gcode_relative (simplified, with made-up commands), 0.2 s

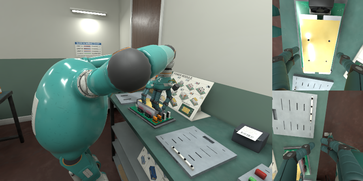R 267 -393 222, 0 1 -100, -100 1 0, 15, tips 0 -16 145, 12 15 147, -12 15 146. L 453 -105 119, -1 -5 -100, 100 0 -1, 102, tips 0 62 145, 12 -57 146, -12 -57 147. Base. Camera -145 -787 482, 54 78 -31, 83 -56 2

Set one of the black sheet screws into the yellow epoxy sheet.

T2 G91 G1 X-0.2 Y-0.4 Z19.2 A0.0 B0.0 C0.0 S104.6
T2 M100 (thumb) 0.0 -1.0 0.1
